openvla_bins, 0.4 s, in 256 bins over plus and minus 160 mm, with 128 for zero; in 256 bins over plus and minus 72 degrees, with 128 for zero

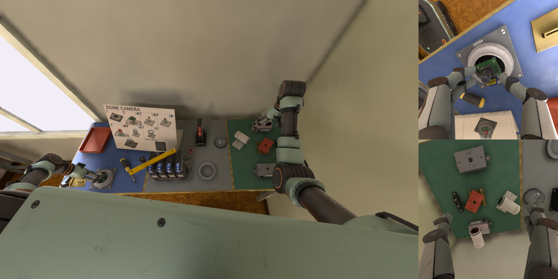R 301 -58 711, 0 52 85, -99 -10 6, 126, tips 0 -75 146, 12 74 147, -12 74 147. L -634 207 785, 16 45 88, -87 -36 34, 40, tips 0 28 146, 12 -30 147, -12 -29 147. Base. Camera 839, 0 -52 -85

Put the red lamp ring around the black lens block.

128 128 128 128 128 128 255 128 128 128 128 128 128 128 128 128 131 115 112 128 128 128 83 128 128 128 128 128 128 128 128 128 128 128 128
